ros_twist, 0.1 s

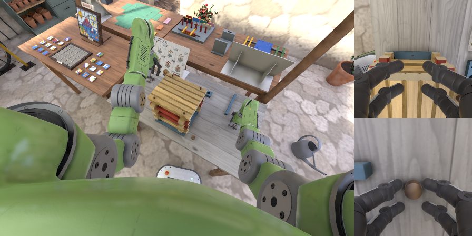R 557 -319 29, -1 1 -100, -94 33 1, 25, tips 18 -21 147, 18 20 147, -18 20 147, -18 -20 147. L 615 267 343, 0 1 -100, 94 -34 0, 24, tips 19 20 147, 18 -20 147, -18 -20 146, -18 21 147. Base. Camera 96 12 912, 43 9 -90, 20 -98 0

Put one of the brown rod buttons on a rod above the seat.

right_twist: {linear: {x: 0.004, y: 0.003, z: -0.036}, angular: {x: 0.00, y: 0.00, z: 0.00}}
right_gripper: {position: 0.025}
right_thumb: {thumb_x: 0.000, thumb_y: 0.000, thumb_z: 0.000}
right_index: {index_x: 0.000, index_y: 0.000, index_z: 0.000}
right_middle: {middle_x: 0.000, middle_y: 0.000, middle_z: 0.000}
right_ring: {ring_x: 0.000, ring_y: 0.000, ring_z: 0.000}
left_twist: {linear: {x: 0.000, y: 0.000, z: 0.000}, angular: {x: 0.00, y: 0.00, z: 0.00}}
left_gripper: {position: 0.025}
left_thumb: {thumb_x: 0.000, thumb_y: 0.000, thumb_z: 0.000}
left_index: {index_x: 0.000, index_y: 0.000, index_z: 0.000}
left_middle: {middle_x: 0.000, middle_y: 0.000, middle_z: 0.000}
left_ring: {ring_x: 0.000, ring_y: 0.000, ring_z: 0.000}
cmd_vel: {linear: {x: 0.000, y: 0.000}, angular: {z: 0.00}}
